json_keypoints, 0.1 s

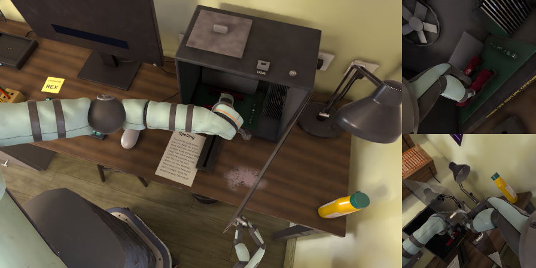R 417 -262 174, 47 88 4, 88 -47 -1, 0, tips 13 41 102, 18 44 106, 4 35 102. L 667 -5 53, 4 26 -97, -87 -47 -16, 0, tips 9 -34 102, 18 -46 105, 0 -48 105. Camera 304 -248 789, 31 29 -90, 68 -74 0
{"right": {"points": [360.8, -367.9, 170.0, 408.6, -257.5, 174.4, 426.2, -266.9, 174.3], "thumb": [13.1, 40.8, 101.8], "index": [18.3, 43.5, 105.8], "middle": [4.1, 34.9, 101.8]}, "left": {"points": [661.8, -36.2, 168.5, 658.0, -9.8, 51.1, 675.4, -0.5, 54.3], "thumb": [9.3, -34.4, 102.5], "index": [17.5, -46.4, 105.0], "middle": [0.4, -47.8, 105.1]}}

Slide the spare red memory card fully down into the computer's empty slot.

{"right": {"points": [358.9, -368.2, 171.1, 407.1, -257.9, 175.4, 424.7, -267.4, 175.4], "thumb": [18.3, 69.2, 83.0], "index": [14.3, 14.0, 87.7], "middle": [4.4, 28.8, 97.8]}, "left": {"points": [662.0, -34.3, 158.8, 657.3, -8.8, 41.2, 675.0, 0.7, 44.3], "thumb": [17.2, -64.2, 84.8], "index": [16.4, -24.3, 92.2], "middle": [4.3, -35.6, 98.2]}}
